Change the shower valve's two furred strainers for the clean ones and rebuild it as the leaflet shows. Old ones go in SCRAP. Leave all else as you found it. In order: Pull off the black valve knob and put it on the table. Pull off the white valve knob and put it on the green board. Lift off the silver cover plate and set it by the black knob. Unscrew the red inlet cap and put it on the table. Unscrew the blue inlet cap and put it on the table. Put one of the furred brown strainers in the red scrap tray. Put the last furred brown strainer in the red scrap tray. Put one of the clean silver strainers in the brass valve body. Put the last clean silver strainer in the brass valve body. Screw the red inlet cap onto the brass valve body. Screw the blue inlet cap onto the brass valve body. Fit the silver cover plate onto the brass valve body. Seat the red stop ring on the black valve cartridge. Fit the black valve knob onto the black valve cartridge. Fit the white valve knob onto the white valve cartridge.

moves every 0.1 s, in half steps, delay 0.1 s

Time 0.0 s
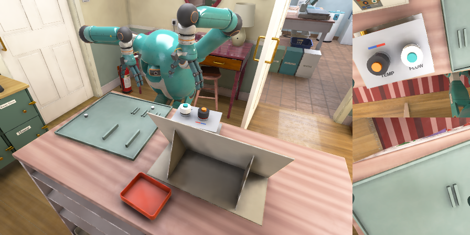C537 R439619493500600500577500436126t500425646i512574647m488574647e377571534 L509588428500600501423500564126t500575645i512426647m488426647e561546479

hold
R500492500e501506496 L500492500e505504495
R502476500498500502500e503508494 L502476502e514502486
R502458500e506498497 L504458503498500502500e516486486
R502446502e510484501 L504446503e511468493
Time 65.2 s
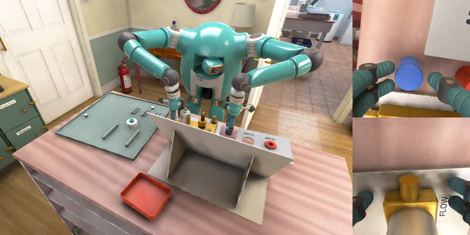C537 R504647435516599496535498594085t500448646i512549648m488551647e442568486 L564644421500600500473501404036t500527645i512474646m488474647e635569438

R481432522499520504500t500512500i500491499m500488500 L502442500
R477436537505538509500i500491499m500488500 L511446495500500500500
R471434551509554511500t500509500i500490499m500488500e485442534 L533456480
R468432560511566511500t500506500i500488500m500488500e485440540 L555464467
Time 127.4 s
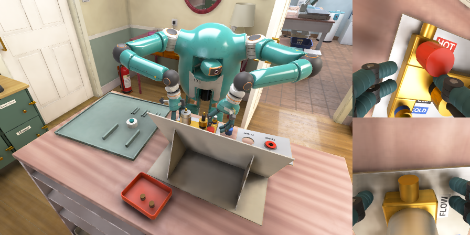C537 R505648435518598495536498593085t500448645i512549647m488551646e435580481 L548638413473596503404472508037t500530646i512476646m488476646e635575434

Ri500500502 L509502433t500490498
Ri500501502 L485504429t500496499
Ri500501502 L462504471t500501501i500499500e457498486
L451498506t500504501
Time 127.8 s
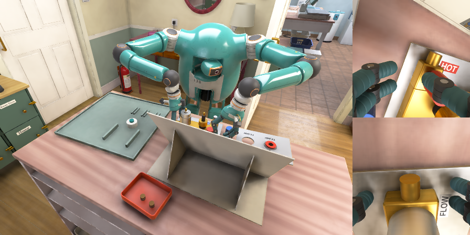C537 R505648434517598496536497593086t500448645i512552647m488551646e435580480 L547638402472596502404472506027t500520644i512476646m488476646e632576433

Rt500499501 L460498529t500505501
L474502545t500507502
L493504552t500505501
Rt500499500 L509502538501500494500
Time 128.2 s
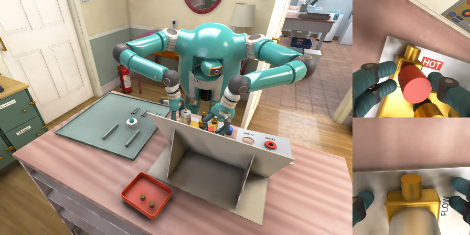C537 R505648434517598496536498593086t500448646i512552647m488551646e435580481 L539638408472596502404472506035t500528646i512476647m488476646e626575431

Ri500498501 L495496507500500470500t500498499
Ri500498501 L474490484497500447500
L474490482498500457500t500495499
Lt500498500
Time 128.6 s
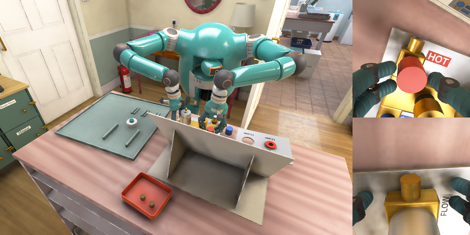C537 R505648434517598496536498593087t500448645i512552646m488551646e435580481 L537636408499600500400499506035t500527645i512475647m488475646e609570429

Ri500497502 L502500498m500501500
hold
Ri500497502
L502502498499500504500
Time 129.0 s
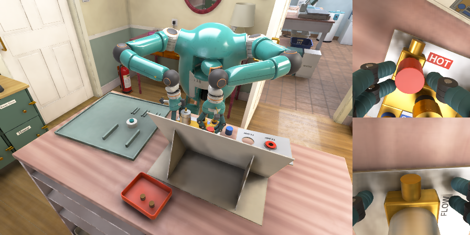C537 R505648435517598496536498593087t500448645i512552646m488551646e435580481 L538636408500600500400500506033t500526646i512475647m488476646e609570429

Ri500496502 L510504499501500508500
L521504511500500512500
L527506522502500518500
L534508521501500520500t500497499
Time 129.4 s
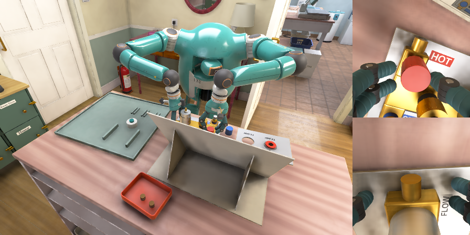C537 R505648435517598496536498593087t500448645i512552647m488551646e435580481 L540636410492600500400493506037t500529646i512475647m488476646e614570430

Ri500495502 L536508515501500520500t500494499
L540508501503500521500t500490498
L542508487503500521500t500486497
L540506471t500483497
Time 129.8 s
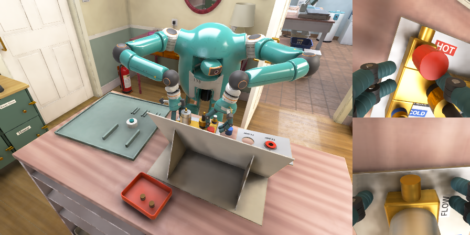C537 R505648435518598496536498593087t500447645i512551647m488551646e435580481 L546638413474596502404473507047t500539647i512475647m488476646e633574434

Ri500496501 L534504456t500478496
L521502436t500472495
L507502420498492500500t500469493
L486502436t500467492
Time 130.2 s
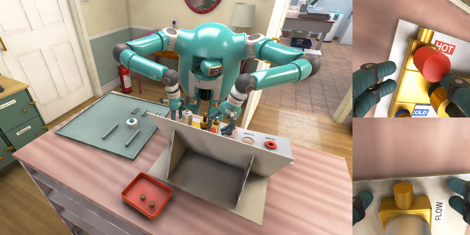C537 R505648435517598495536499593086t500446645i512547647m488551646e435580481 L547638406472596503404472509042t500535647i512475647m488476646e631575433

Ri500501501 L467504477t500471491
Ri500503499 L470504510t500478492
Rt500503501 L480502526499494494500t500487495e482486496
Ri500503499 L479496523498496469500t500495498
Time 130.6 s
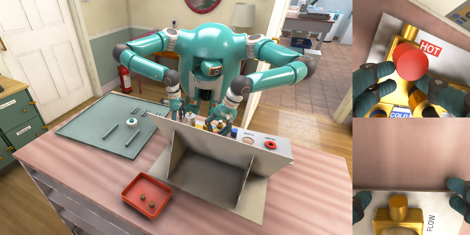C537 R505648434517598493535501594087t500446645i512549647m488552646e435580481 L541638406473596502404473506017t500510640i512474647m488476646e627576432

Rt500503501m500499501 L475490509497498447500t500510505i500501500
L480490499500500458500t500517506
L492496499500500484500t500516505
Rt500503501 Lt500510503
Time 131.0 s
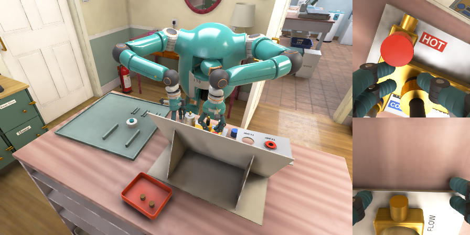C537 R505648434517598492536501593088t500447645i512551647m488552646e435580481 L538636408500600501400500506026t500518644i512474647m488476646e610570429

hold
R497516504t500504500m500499501 L498498500i500502500
R497502504 L498484500
R497486506 L500468500500496500500t500503500i500499500m500498500
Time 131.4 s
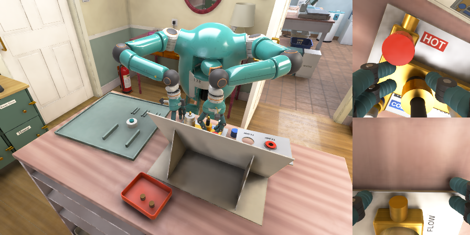C537 R505648435516598493536501593086t500448645i512551647m488551647e435580481 L538635408500600500400500506032t500525646i512475647m488476646e610569429

R495468509502504500500t500504500 L502466498500480500500
R494456513502508500500t500499500 L505478495500462500500m500498500
R492462513504510501500t500498500 L506490485500440500500
R494472511504508501500 L507496479502422500500i500499500
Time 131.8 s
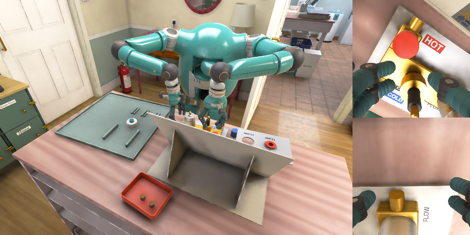C537 R504641437516599494540500592084t500450645i512551647m488551647e433577482 L539629407500600500401500485036t500528646i512474647m488474647e610566430

R497486506t500498500 L507498477502416500500
Re500490500 L507498477500414500500
L507498479500420500500
Rm500501500 L507498481500430500500e496490501
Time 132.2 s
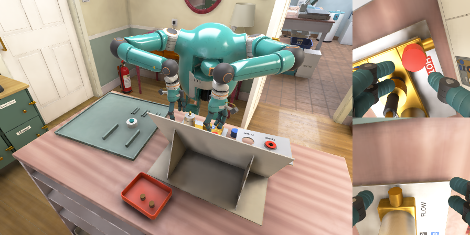C537 R503638438516599494542499591086t500448646i512551647m488551647e433574483 L540628402500600500429500429037t500528646i512474647m488474647e610565430

L504498486500448500500
L501498492500466500500
L501502496500482500500
L500502498
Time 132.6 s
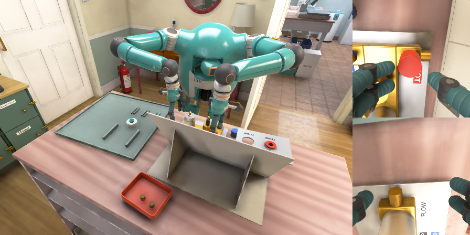C537 R503638438516599495542498591086t500448646i512551647m488551647e433574483 L541628400500600500458500409037t500528646i512474647m488474647e609564430

hold
hold
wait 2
L502502502
hold
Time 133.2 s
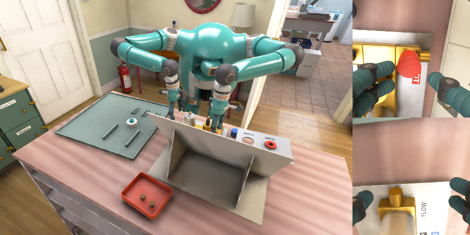C537 R503638438516599495542498591086t500448646i512551647m488551647e433574483 L541628400500600500458500409037t500528646i512474647m488474647e609564430

hold
hold
L500514500
L500528500
L500536498
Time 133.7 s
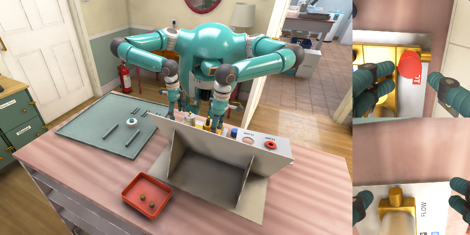C537 R503638438515599495542498591086t500448646i512551647m488551647e433574483 L541629400500600500458500409037t500528646i512474647m488474647e610564430

L500534498
L500528500
L498520500
hold
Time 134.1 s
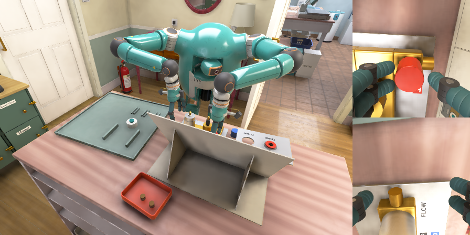C537 R503638438515599495542498591086t500448646i512551647m488551647e433574483 L541636400500600500458500409037t500528646i512474647m488474647e609568430

L500504500
Lt500495500i500505500m500504500
Lt500488500i500512500m500512500
Lt500493498i500505498m500505499
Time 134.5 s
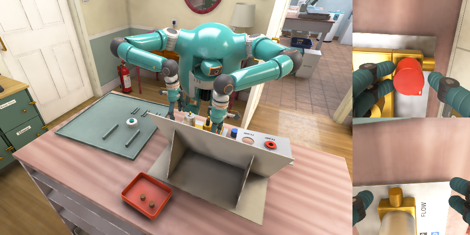C537 R503638438515599495542498591086t500448646i512551647m488551647e433574483 L541637399500600500458500409036t500527646i512474647m488474647e609569430

Lt500486495i500512496m500511497
Lt500478489i500518492m500517493
Lt500476489i500519493m500519493
L500498502t500476489i500520493m500520493
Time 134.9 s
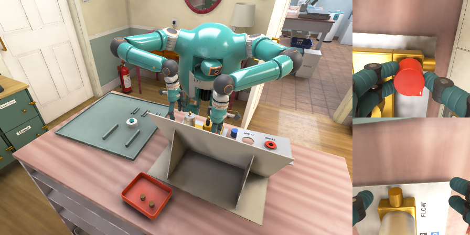C537 R503639438516599495542498591086t500448646i512551647m488551647e433574483 L541638400500600500458500409024t500520644i512479646m488479646e609569430

L497498508i500520493
L492498515
L487498522
L484498530
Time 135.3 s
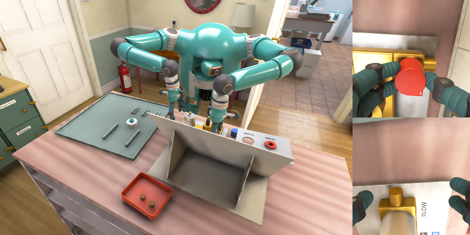C537 R503638437515599495542498591086t500448646i512551647m488551647e433574483 L541638400500600499459499409023t500521645i512481646m488481646e609568430

L479498536i500517494m500516494
L477498535t500473488i500518493m500516493
L480498532
L482498530
